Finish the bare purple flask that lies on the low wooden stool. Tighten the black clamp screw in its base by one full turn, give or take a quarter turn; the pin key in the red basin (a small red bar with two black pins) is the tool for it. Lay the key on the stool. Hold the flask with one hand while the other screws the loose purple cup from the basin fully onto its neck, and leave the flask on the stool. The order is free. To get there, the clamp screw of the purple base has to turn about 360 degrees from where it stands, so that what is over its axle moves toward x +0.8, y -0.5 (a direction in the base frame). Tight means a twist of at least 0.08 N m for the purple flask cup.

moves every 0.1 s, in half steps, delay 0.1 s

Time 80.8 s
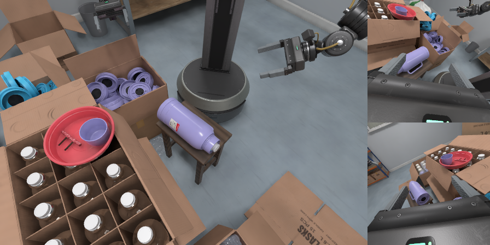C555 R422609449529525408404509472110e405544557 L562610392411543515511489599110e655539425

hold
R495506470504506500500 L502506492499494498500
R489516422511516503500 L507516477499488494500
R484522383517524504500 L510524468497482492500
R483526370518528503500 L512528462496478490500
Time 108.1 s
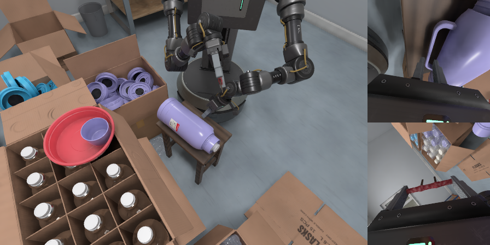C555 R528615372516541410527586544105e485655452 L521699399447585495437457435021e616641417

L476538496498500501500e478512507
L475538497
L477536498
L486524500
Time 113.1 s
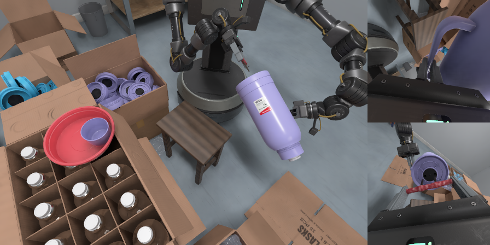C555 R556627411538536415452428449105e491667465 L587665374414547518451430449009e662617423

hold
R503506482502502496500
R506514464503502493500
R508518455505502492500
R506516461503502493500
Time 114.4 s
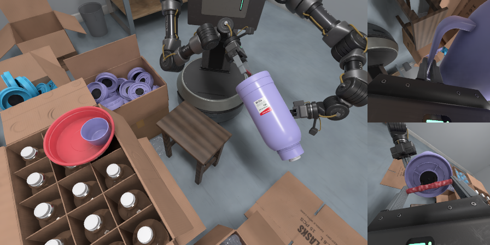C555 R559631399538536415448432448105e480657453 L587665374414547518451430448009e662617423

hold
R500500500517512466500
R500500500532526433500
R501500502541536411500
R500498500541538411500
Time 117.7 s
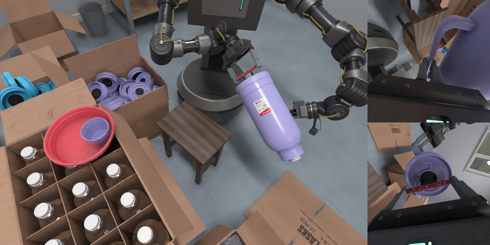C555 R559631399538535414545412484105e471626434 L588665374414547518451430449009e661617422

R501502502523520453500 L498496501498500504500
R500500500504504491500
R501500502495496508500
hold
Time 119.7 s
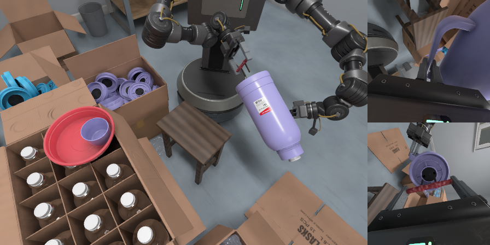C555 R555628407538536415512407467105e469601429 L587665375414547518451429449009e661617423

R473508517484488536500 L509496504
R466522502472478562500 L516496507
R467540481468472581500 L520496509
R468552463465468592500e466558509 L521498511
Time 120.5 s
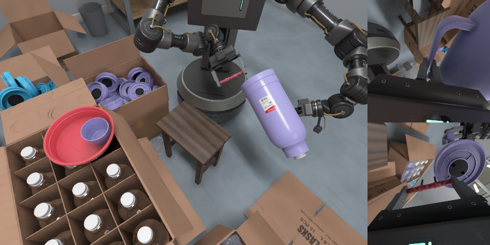C555 R545641401532538413587453511105e460608431 L594665377414547518451429449009e666617425

R467554462469464597500 L521498511
R466552460467462598500 L522498512e520492513
R469552461469462597500e457564548 L524498511e519488512
R469552461470462596500 L522496510e518490510
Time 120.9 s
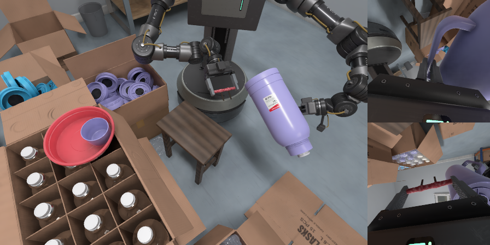C555 R539652393528540412591519537105e450633443 L598666379414547518451429449009e669616428

R470552462473462597500 L522496510e517494513
R468554463474462599500 L522498510
R469554465476460597500 L524496511
R468552463476460597500 L521496511
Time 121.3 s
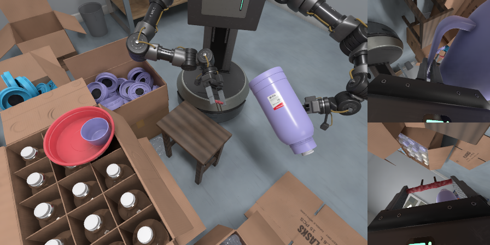C555 R532663385523541412548574547105e444630444 L602666381414547518451429449009e672614430

R469554465479462598500e513428468 L522498512
R469552465480462597500 L521498511
R468554463480462597500 L524498511
R468554463481460599500 L522496510
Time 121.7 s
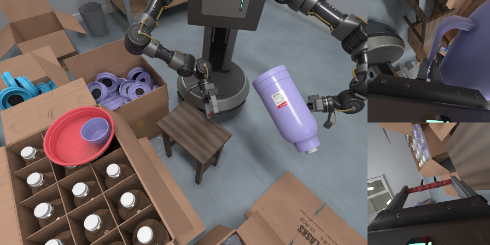C555 R526673378519542412480590539105e446616437 L606666383414547518451429449009e674613432

R467552462483460598500e548458475 L521496511
R468552463486462596500e530488488 L522496510
R469554465487462593500e520518497 L522498510
R471554469489464585500e511532503 L520498509
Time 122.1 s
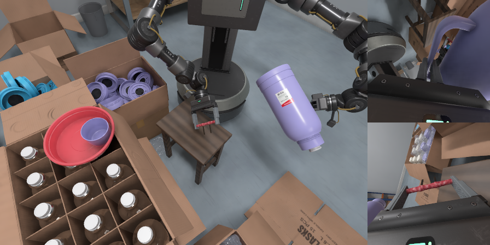C555 R520684371515544412421559516105e454608433 L611666385413547518451429449009e676612434

R476550473490468575500e508532505 L514496508
R481550477491472562500e512536504 L512496509
R485550483494478551500e511540507 L510496505
R487548487494484536500e511542510 L509496504
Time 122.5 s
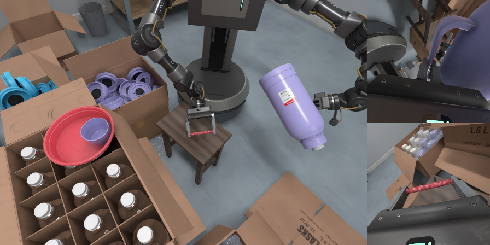C555 R516693366512546412402520497105e457614433 L613667386414547518451429449009e678612435

R491548494496490524500e509544511
R496550498497494511500e508552514 L503496501
R500548500e506554517
R500546500e505558523
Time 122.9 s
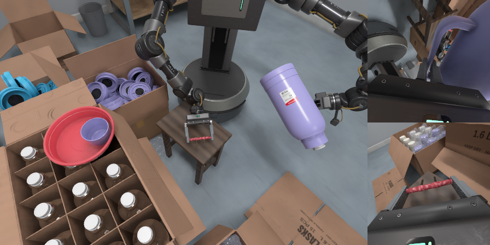C555 R514704364510546412401501489105e459623435 L615667387414547518451430449009e678612435

R498544501500500500500e507552522
R498528501e504536514
hold
hold
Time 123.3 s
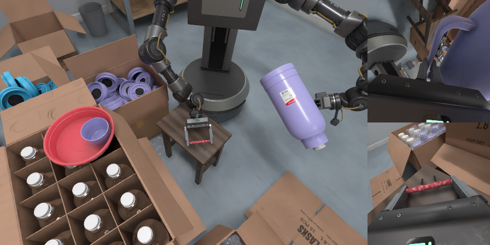C555 R514711364510545411401501489105e460632439 L615667387414547518451429449009e678611435

hold
R501502502501500502510
hold
hold
hold
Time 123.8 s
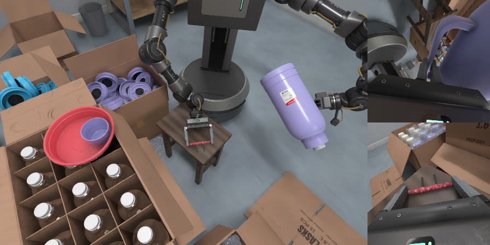C555 R514711364510545411401500489110e460633439 L615667387414547518451429449009e678611435

R499492503
R497460514e467488504
R495424526e444466502
R493400535
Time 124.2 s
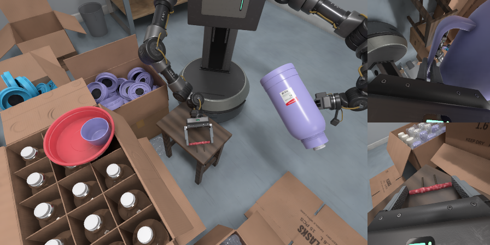C555 R514709365510546412401500489110e458632439 L615667387414547518451429449009e678611435

R496402535
R496434524
R497470511
hold
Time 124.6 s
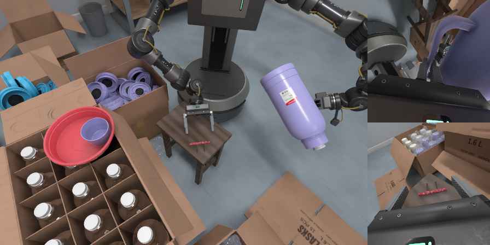C555 R514693371510546412401500489110e448623439 L615667387414547518451429449009e678611435

hold
hold
R468472494500504500500 L460506508500496496500
R436444488503508501500 L420514515501490490500
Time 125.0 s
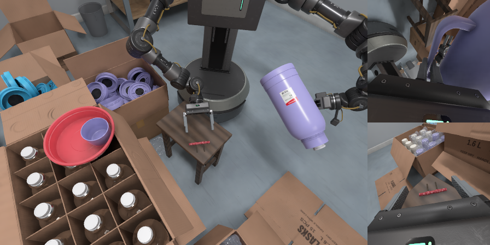C555 R513691371510546412401500489110e447622439 L615667387414547518451430449009e678611435

R412422484504512500500 L392516523502484487500
R413420486504512500500 L389512519500482488500
R413422486504512500500 L392514520500482488500
R416424486504512500500 L392514520500482488500
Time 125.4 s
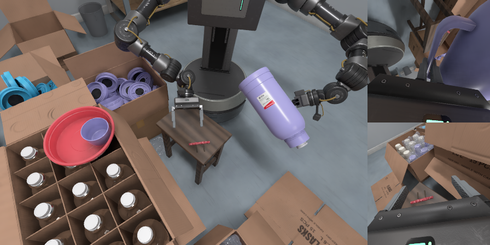C555 R497677368503548412400500496110e434616444 L595671390418556511449436442009e680618439

R413424486504512500500 L392516520500482488500
R415424485503512501500e455462526 L391516521501482490500
R415430485503512501500 L392516520499482491500
R415434485504512500500 L393516524498482489500
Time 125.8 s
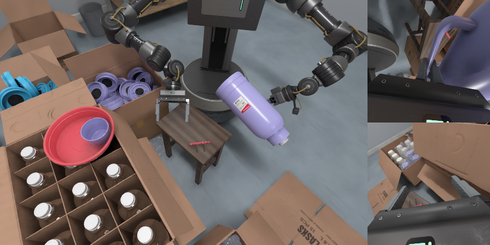C555 R481663366497550413400500504110e422611451 L575675394423564502450443435009e674625437

R413436486504514500500 L394518526498482489500
R413440486504514500500 L394518526498484489500e424534458
R413442486502514499500 L396520527498484489500e416532456
R413446486502512499500 L398520526498482489500e408530458
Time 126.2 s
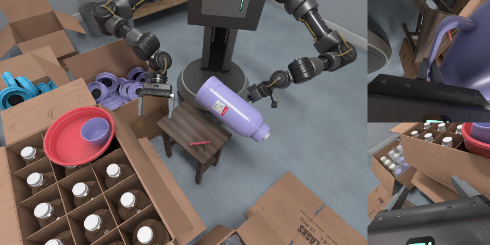C555 R465651363490552415401501513110e416603455 L554679399430572493453448429009e661633429

R413450486503512501500 L399522530498482489500
R413450486503512501500 L397522531498482489500
R416456486504514500500 L400522532498482489500
R413458486503514501500 L401522531496482490500
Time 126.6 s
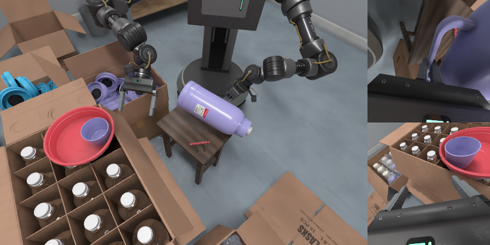C555 R448641360483553417402501520110e411597459 L535685405439578485458453423009e641638421

R416460486503512501500 L404522531496482490500
R419462487503512501500 L407524532495482492500
R430464489502510499500e489472509 L418524527496484493500
R440470490502510499500 L430528524496488493500
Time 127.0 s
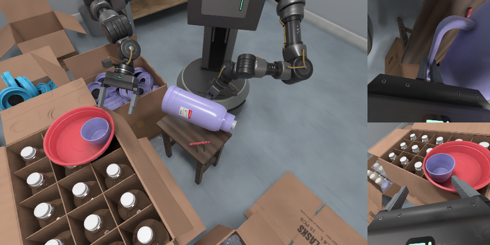C555 R432634358476555420404500528110e408593463 L517690411448582478465455418009e617642418

R453476492500508500500 L445530518495490496500
R464482494501506502500 L457532515496492498500
R477486498 L473536510496494500500
R486490500500502500500 L485538507496498500500e494518518
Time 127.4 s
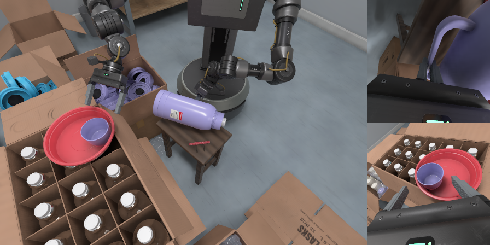C555 R423630356473556422406500533110e407589464 L506697414453584474469457415009e601646420

R496496500500502500500 L495540503e506518517
R498498501 L498540501e511516514
L503542501
L503538501
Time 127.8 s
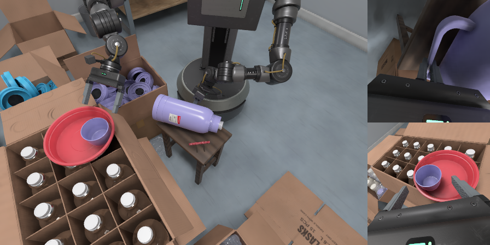C555 R422629356472556422406500534110e407588464 L505706415454585474469457416009e600649423

L502522499
hold
L503500501
L503498501
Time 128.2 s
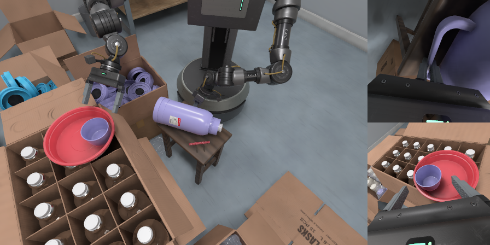C555 R422629356472556422406500534110e407588464 L505710415453584473469456416009e602652424

hold
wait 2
R502500499
hold
hold
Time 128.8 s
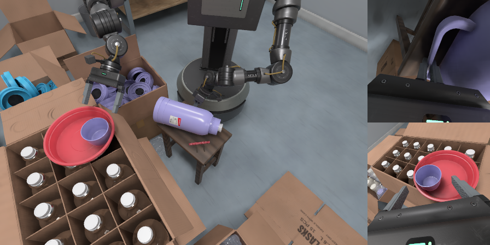C555 R422629356472556422406500534110e407588464 L505710415453584473469455416009e602652424

hold
L500500500500498500513
hold
R500498500
hold
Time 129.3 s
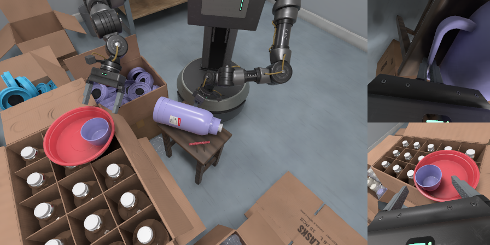C555 R422629356472556422406500534110e407588464 L505710415453584473470456416013e602652424

R499500498 L503496501
R498506489500496500500 L515474509
R495516480500494500500 L528448515
R493522474500492500500 L536432520
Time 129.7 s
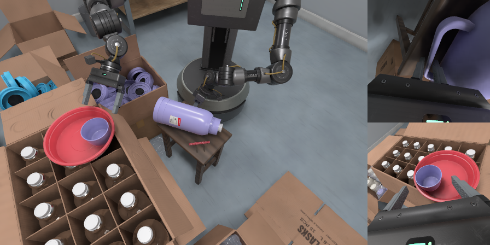C555 R422630355472556422406500533110e407588464 L506709415453584473470456416022e602652424

R492522472500492500500 L535428518499500498540e505466474
R493522469500494500500 L529428513499500498540e495440458
R491524466500496500500 L521428503500500500540e491414447
R491526463 L513430494502500499540e486396443
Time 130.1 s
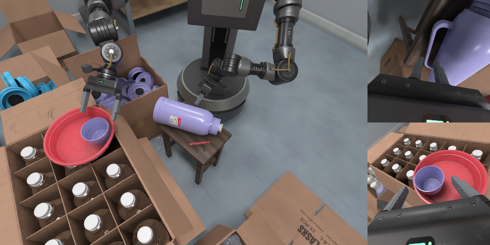C555 R420634350476556421404500529110e408591462 L512695419453584472470455416034e604645420

R488526462 L506430487502500499540e482386445
R490526461 L499428484501500497540e479384452
R489526464 L498432482501500497533e483388461
R494516475 L497454488e490424476
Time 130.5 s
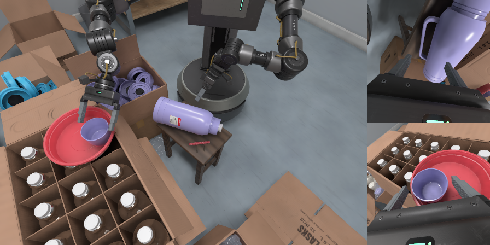C555 R418639343477556421404500528110e413594457 L514682417453584472470455416092e601625409

L500482496e497462488
Le500490496
hold
hold
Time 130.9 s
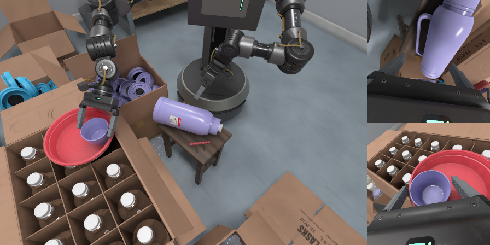C555 R417641340477556421404500528110e415595455 L513676415454584472470455416110e600615406

R500500500500498500460
R500500500500498500460
R500500500500500500460
R500500500500500500460 L500498500
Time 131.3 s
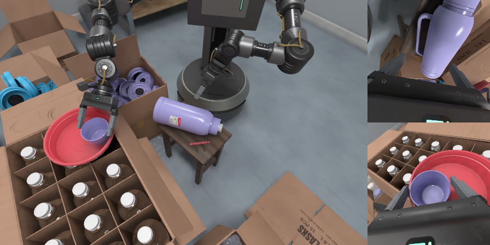C555 R417641340478556420404500527105e415595455 L513676415454584472470455416110e600615406

R503500501500500500460
R501500502500500500490
R501500502500500500490
R500500500500500500490
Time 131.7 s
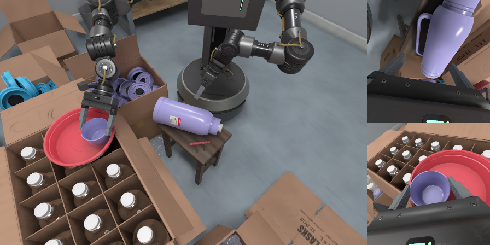C555 R417641340477556420404500527093e415595455 L513676415454584472470455416110e600615406

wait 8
L502502499
hold
hold
hold
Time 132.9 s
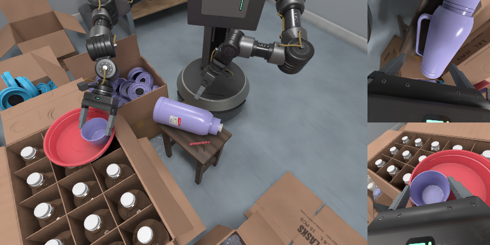C555 R417641340477556420404500527093e415595455 L514676415454584472470455416110e600615406

R502456511
R508414521499500498500 L500498500498502501500e505492497
R521396527498502489500 L504490491495510503500e523488495
R539422528499502479500 L509482480490522504500
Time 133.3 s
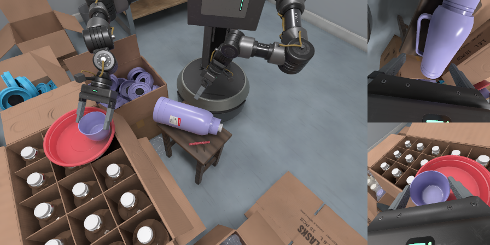C555 R418631342478556420404501527093e413591457 L513676415453584472469455416110e600615406

R565462521499504461500 L515472460484538505500
R589492518498506447500 L520460445478550509500
R605514517500508436500 L524450433470558512500
R612522517503508432500 L527448429465562515500
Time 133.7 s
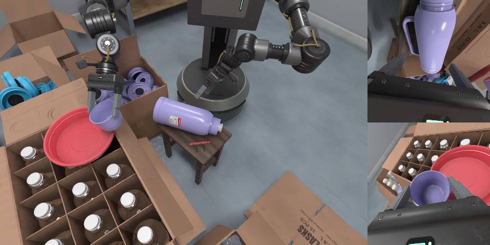C555 R431625346491559419409527530093e412588458 L516670407443579476451444433110e613613406

R615526518506508430500 L527446429460564515500
R615526518509510431500 L527446429457562517500
R618526519512510429500 L527444429453560520500
R613524519516510431500 L528444431453556520500
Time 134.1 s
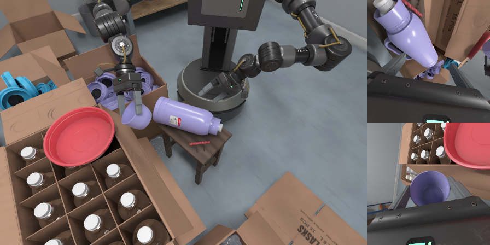C555 R453630349513561422432563537093e413596457 L521660393427567484438426474110e632613408

R613526519519508432500 L529444430449554520500e551482513
R613524519523508434500e523540484 L529444430447550521500e537480510
R614524521526508436500 L529446430447546524500e528482506
R614522521529508437500 L528444431445544525500e517486504
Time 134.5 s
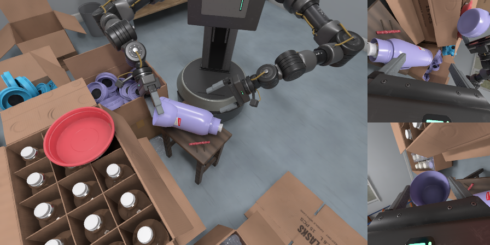C555 R475634353536559428469581550093e417605454 L526649380415552493448417522110e642610411

R613522522532508438500 L529444430443542526500
R613524522535506438500 L529444430441540527500
R613522522539504441500 L529444430441536530500
R604520520537504446500 L526448436442530529500
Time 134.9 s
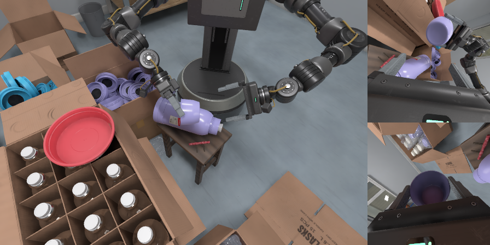C555 R497639357556554438505573568093e424614450 L532638366406534502475427563110e644607411

R570512513527502464500 L519464458461520520500
R530506507 L507484481
hold
L498500501
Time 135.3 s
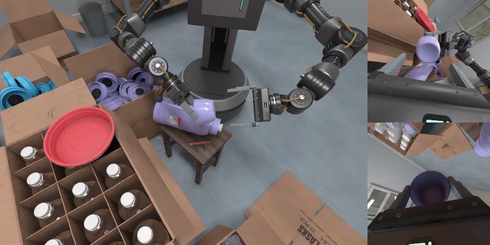C555 R509641358567550445520559578093e431620447 L535632359403524507491441580110e641605409

R500500500
hold
L496500500
L472506501
L446514500501500497500
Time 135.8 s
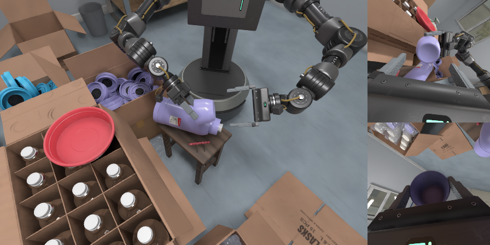C555 R509641359566550445519560578093e431620447 L534632359403524507491440580110e641606409

L432518500
L431518503501500497500
L436516502
L437516504
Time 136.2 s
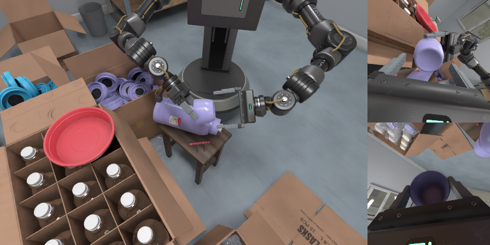C555 R509641359566550445519560578093e431620447 L522636359404526507490440580110e632607407

L438516503
L442516505
L462510503
hold
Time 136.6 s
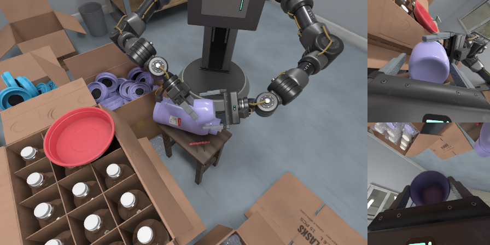C555 R509641359566550445519560578093e431620447 L510639360404526507490440579110e622609405

hold
L501498502
L500498500500500500460
L500498500500500500460
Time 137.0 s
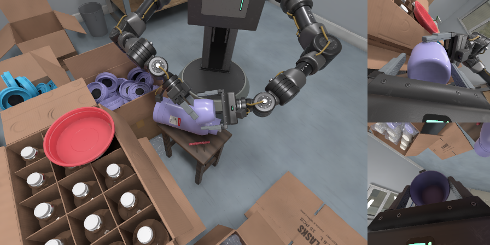C555 R509641359566550445519560578093e431620447 L510639360404526507490440579110e620610405

L500500500500500500460
L499500503500500500460
L500500500500500500490
L500500500500500500490
L500500500500500500490
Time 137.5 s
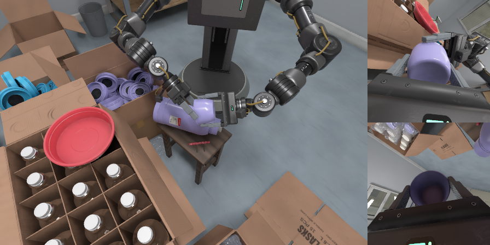C555 R509641359567550445519560578093e431620447 L510639360404526507490440579092e620610405

hold
hold
hold
hold
R500498500500500500517
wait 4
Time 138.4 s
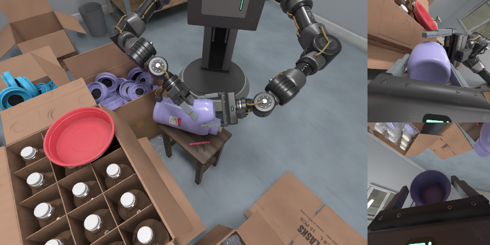C555 R509641358566550445519560578110e431620447 L510639360404526507490440579091e620610405

hold
R483488515
R453466538
R438458560494496506460 L503498501502500499500
R450472567484490517460 L506496501504498500500
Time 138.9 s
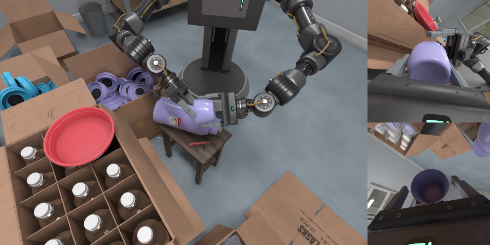C555 R506639361566551445519560578110e427619450 L510639360404526507490440579091e620610405

R486508568474480535460 L511494498509498499500
R521546565462468552460 L518494498516496499500
R546572563453458565460 L521490496519496500500
R560588562450450571460 L524490497521494499500
